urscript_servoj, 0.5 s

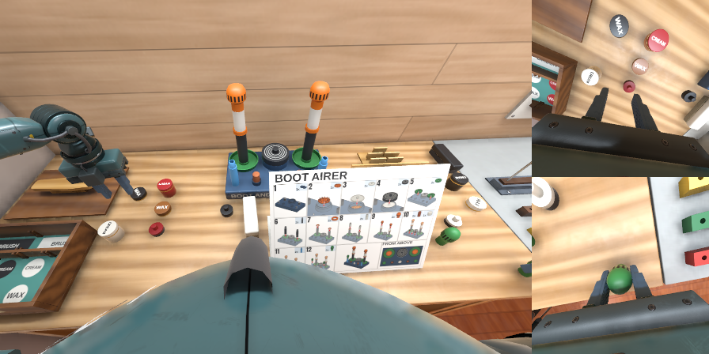R joints 71 89 -127 56 -36 39 -60, 242 -719 43, 21 1 -98, -2 -100 -1, 35. L joints 87 64 -102 96 -93 77 44, 459 362 172, 0 1 -100, 20 -98 -1, 42. Torso joints 468. Base. Head -3 49. Camera 108 -5 613, 65 -4 -76, -6 -100 0
servoj([1.2430, 1.5612, -2.2243, 0.9822, -0.6213, 0.6877, -1.0406]) # right
rq_move(175) # right
servoj([1.5242, 1.1188, -1.7715, 1.6770, -1.6251, 1.3379, 0.7660]) # left
rq_move(158) # left
set_torso([0.468])
set_base([0.000, 0.000, 0.0000])
set_head([-0.0589, 0.8597])

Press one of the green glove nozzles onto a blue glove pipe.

servoj([1.1848, 1.8549, -1.7942, 1.5219, -1.2714, 0.8034, -0.5519]) # right
rq_move(187) # right
servoj([1.5111, 1.1185, -1.7594, 1.6754, -1.6306, 1.3387, 0.7658]) # left
set_torso([0.470])
set_base([0.000, 0.000, -0.0001])
set_head([-0.0601, 0.8590])
